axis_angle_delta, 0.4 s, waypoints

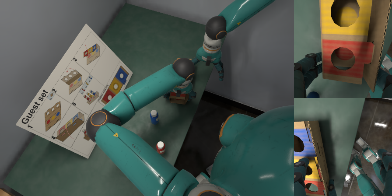R 416 -127 68, -6 8 -99, -74 -67 -1, 126, tips 0 -75 146, 12 73 147, -12 74 147. L 408 11 31, 7 -3 -100, -75 -66 -4, 65, tips 0 44 146, 12 -38 147, -12 -38 147. Base. Camera 138 277 828, 39 -18 -90, -57 -82 -8

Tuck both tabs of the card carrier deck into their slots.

right position: 0.2 0.2 0.1; rotation: -0.42 0.91 0.04 0.1; thumb: 0.0 0.0 -0.1; index: 0.0 0.0 0.0; middle: 0.0 0.0 0.0
left position: 0.2 0.2 -1.0; rotation: -0.65 0.59 0.47 1.3; gripper: 5.0; thumb: 0.0 -1.1 -0.1; index: 0.0 0.8 -0.1; middle: 0.0 1.1 -0.1
base: 0.0 0.0 0.0
